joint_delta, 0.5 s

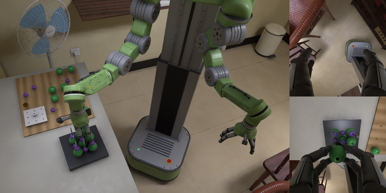R joints 9 16 55 36 128 138 -109, 593 -274 1011, -2 0 -100, -66 -75 1, 26, tips 19 -21 146, 18 22 146, -18 20 146, -18 -20 146. L joints 40 -39 80 71 59 -147 109, 334 411 987, 0 0 -100, 0 -100 0, 126, tips 18 74 147, 18 -74 147, -18 -74 147, -18 74 147. Torso joints 806. Base. Camera 1127 163 1993, -65 -19 -74, -37 93 8

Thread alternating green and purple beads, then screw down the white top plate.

R490516478504513483520485t499512496i501482494m501484495r501517494 L500501500499500500500500 B500500500
